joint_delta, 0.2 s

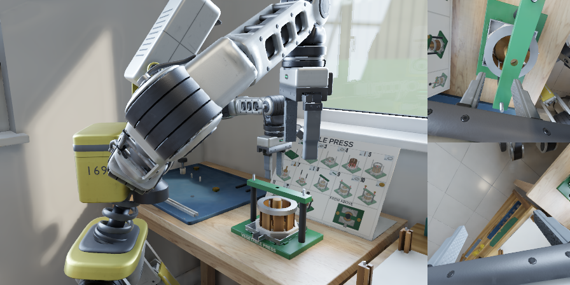R joints 147 62 -107 104 -55 115 -134, 330 -301 404, 0 0 -100, 0 100 0, 110. L joints 96 49 -86 116 -83 95 17, 390 178 197, 1 0 -100, -77 -64 0, 44. Torso joints 348. Base. Camera 173 -864 535, 3 97 -22, 100 -3 -2

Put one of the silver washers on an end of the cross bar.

L490591506526494505430500 B500500500
